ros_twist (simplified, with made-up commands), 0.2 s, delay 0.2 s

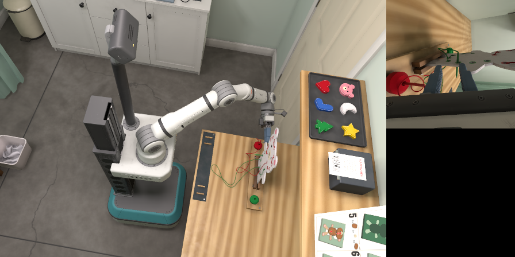R 648 129 146, 7 -94 -32, -4 -33 94, 30. Base. Camera 239 -630 1615, 1 47 -89, 99 11 7

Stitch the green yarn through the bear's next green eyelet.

twist: {linear: {x: -0.080, y: -0.083, z: 0.000}, angular: {x: 0.16, y: 0.09, z: -0.13}}
gripper: {position: 0.030}
cmd_vel: {linear: {x: 0.000, y: 0.000}, angular: {z: 0.00}}
